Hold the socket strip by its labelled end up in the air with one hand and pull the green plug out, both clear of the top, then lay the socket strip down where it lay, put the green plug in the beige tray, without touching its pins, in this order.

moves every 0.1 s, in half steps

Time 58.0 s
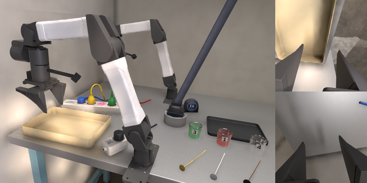C520 R475577547501600499468499405075 L429575406500600500469501405075

hold
R490498486501498503500
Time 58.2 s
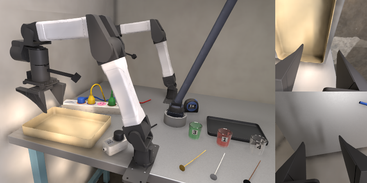C520 R475577547501600499468499405075 L429575406500600501469501405075

R476498464502496508500
R457496438503496514500
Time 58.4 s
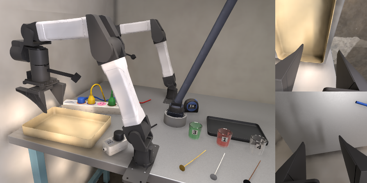C520 R473577543498600500470499405075 L429575406500600501469501405075

R440494417504494519500
R431492401504492522500
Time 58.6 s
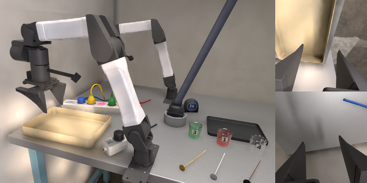C520 R467576535492600501472498404075 L429575406500600501469501405075

R427492396506492523500
R428494395504492522500
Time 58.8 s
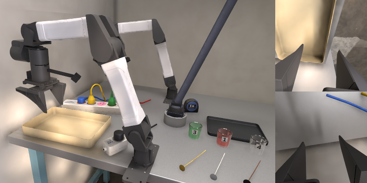C520 R460575525484599502476498403075 L429575406500600501469501405075

R427500396504492522500
R430506400506494521500
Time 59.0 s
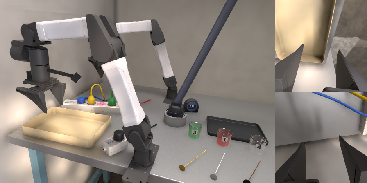C520 R454575515477597502479497402075 L429575406500600501469501405075

R430512400507494522500
R430516400506492523500
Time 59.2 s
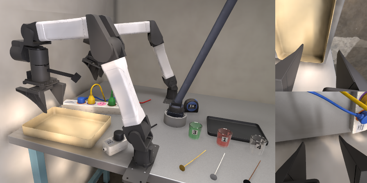C520 R447576506470595504481498402075 L429575406500600501469501405075

R430520400504492522500
R430526400504492522500
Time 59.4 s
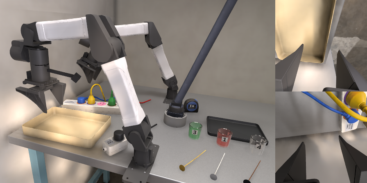C520 R441578496464593504485498401075 L429575406500600501469501405075

R430530400504492522500
R430532403504494522500
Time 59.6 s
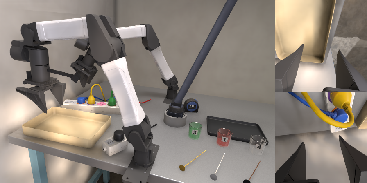C520 R434581487457590504488499401075 L429575406500600501469501405075

R433530405504494522500
R446526423505494518500
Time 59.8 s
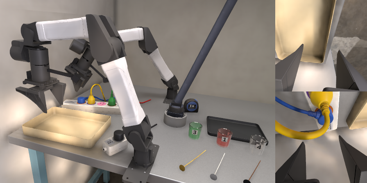C520 R429584479452588504490499401075 L429575406500600501469501405075

R460520442503496514500
R473510465501498510500
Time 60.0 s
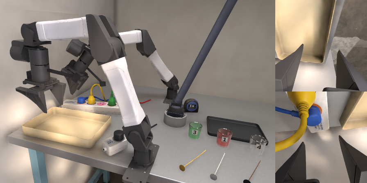C520 R426585474449586504492500400075 L429575406500600501469501405075

hold
R492504494
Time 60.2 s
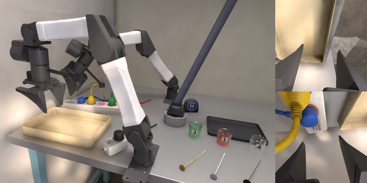C520 R425585473448585504492500400075 L429575406500600501469501405075

hold
hold
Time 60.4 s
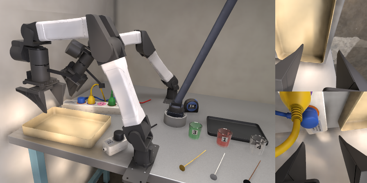C520 R425586473448585504492500400075 L429575406500600501469501405075

R495514504501502498500
R492532509503502492500
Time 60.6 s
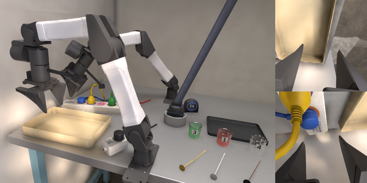C520 R424587473449586505492500400075 L429575406500600501469501405075

R492544512503502488500
R492548512502502487500
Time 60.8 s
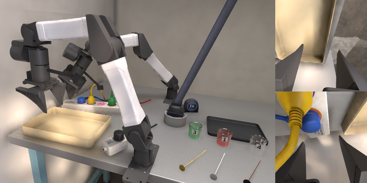C520 R424592474453588506491502400075 L429575406500600501469501405075

R493546507499500490500
R495544504499500494500
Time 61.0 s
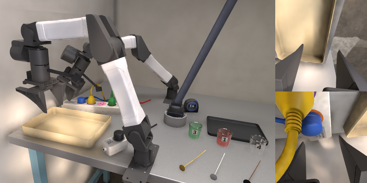C520 R424596475456590507491503400075 L429575406500600501469501405075

R496542502499500497500
R496538499
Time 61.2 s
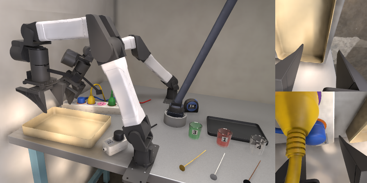C520 R423599475456589506490502400075 L429575406500600501469501405075

R500546500
R503550502501498496460
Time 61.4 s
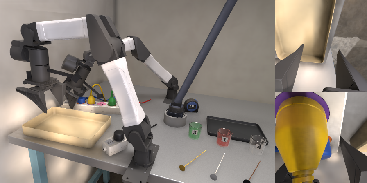C520 R423602475456590506491502400075 L429575406500600501469501405075

R503536502501498498460
R503524502501498498460
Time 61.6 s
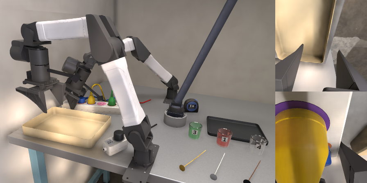C520 R422603475454589506491502400062 L429575406500600501469501405075

R507522504503500495490
R507522504502500494490
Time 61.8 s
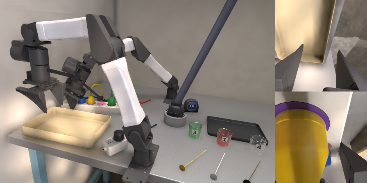C520 R423605475456590506491502400062 L429575406500600501469501405075

R501512503501500498490 L511498509505506503500
L527494528511518509494
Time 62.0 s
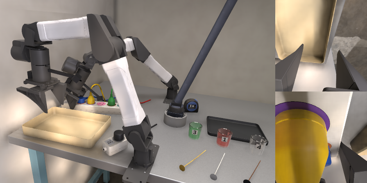C520 R423605475456590506491502400062 L430575407499600502467502406071

R506506502500500493500 L547488548519532515500
R516500498498500484500 L565484568527544521496
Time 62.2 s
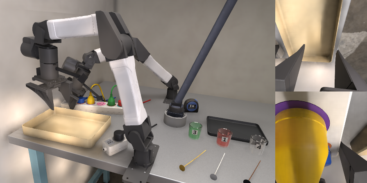C520 R424606475458591507491503400062 L435573412494599509456506410065

R520490499498500484500 L579484577532550524500
R512474496 L584484583533552527497
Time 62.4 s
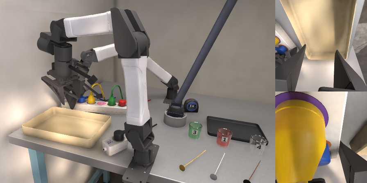C520 R426605476463593507491504400062 L442572420489597521441511420062

R503460495494500501500 L587484582533552527500
R501450496493500507500 L590482582533554527496
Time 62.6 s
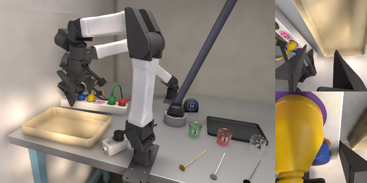C520 R426603476463593507491504400062 L450570427485593534427513432058

R509434497 L589482579531554526500
R524424497 L588482580531554526496
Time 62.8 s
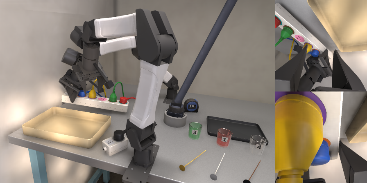C520 R426595475459591505491501400062 L459569435485588546416512448054

R547436502499502494500 L587482582534552525500
R562438505 L585480581534552525497
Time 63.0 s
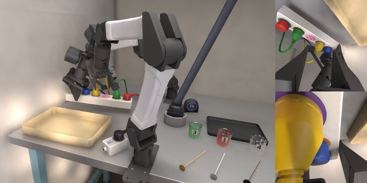C520 R430590476460592506490502400062 L467567443487581558407510464051

R557442502499504494500 L584480580531552526500
R548456503 L578482574529548524500
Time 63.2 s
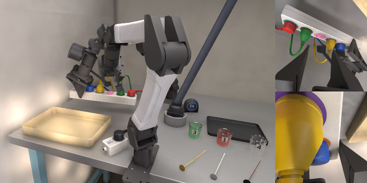C520 R434585476460592506489501401062 L475565450491573567402505481051

R535474502 L564486562526540519500
R523486501 L548490544519528515500
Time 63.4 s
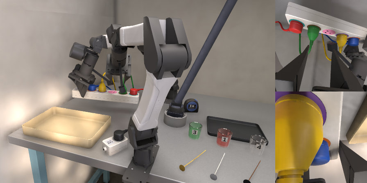C520 R436584476461592506489502401062 L480564455495568574400501493051

L530494527511518509500
hold
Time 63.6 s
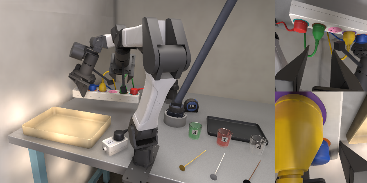C520 R436584476462592506489502401062 L483564457498565576400498498051

hold
hold
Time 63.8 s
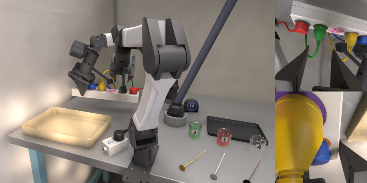C520 R436584476462592506489502401062 L483564457498565576400498498051

hold
hold
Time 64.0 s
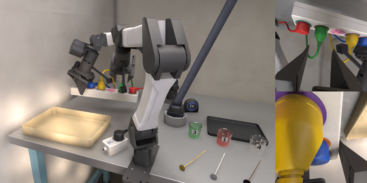C520 R436584476461592506489502401062 L483564457498565576400498498051

hold
L499502504
L499518516497498501500
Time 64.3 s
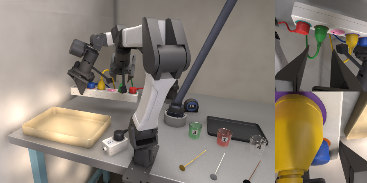C520 R436584476462592506489502401062 L483564458498565576400498499051

L498536528494496498500
L498548535494496498500
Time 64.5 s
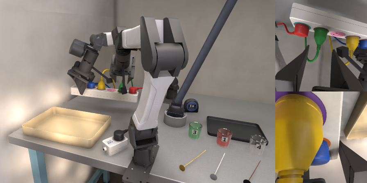C520 R436584476462592506489502401062 L483567460497567574400499497051

L498548539497496498500
L497542541
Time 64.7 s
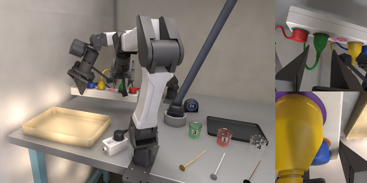C520 R436584476462592506489502401062 L483571463497568573400499496051

L497536541
L497532537500500500500
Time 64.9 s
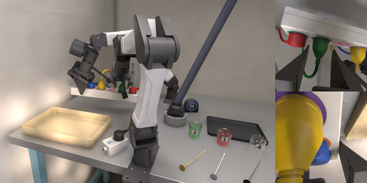C520 R436584476462592506489502401062 L483575467497568573400500496051

L496528531
L497518519
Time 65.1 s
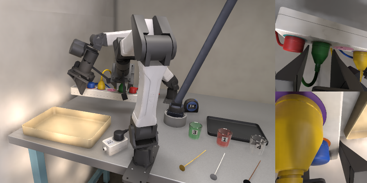C520 R436584476462592506489502401062 L483578470497568573400500496051

hold
hold
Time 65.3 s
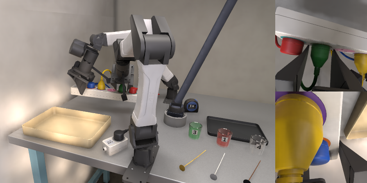C520 R436584476461592506489502401062 L483578471497568573400500496051

hold
L501502498497498501460
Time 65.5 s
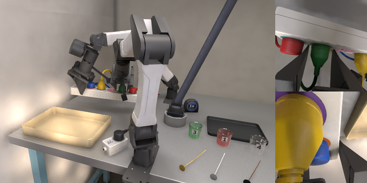C520 R436584476461592506489502401062 L483578471497568573400500497051

L502502497496500502460
L502502497497500501460
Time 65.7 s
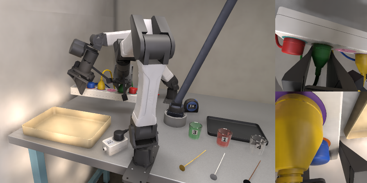C520 R436584476461592506489502401062 L483579471497569572400499496034

L501498498498500503500
L504484498499500516500
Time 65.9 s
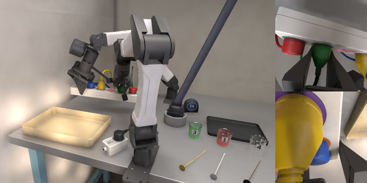C520 R436584476461592506489502401062 L483578471497569572400499497034

L504470498500500522500
L499474502498500492500
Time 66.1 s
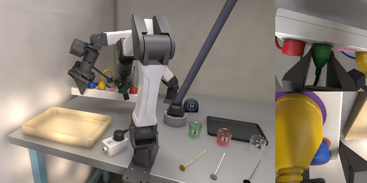C520 R437583475462592505489501401062 L484577470493570571400495496034

R503494507 L491480506500500464500
L492472512506500492500
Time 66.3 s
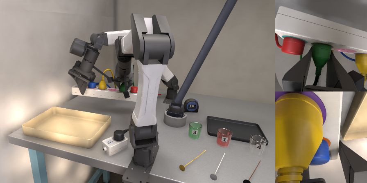C520 R437583475463593504488500401062 L484576469501572569400505496034

L498464511509500530500
L494480508507498512500
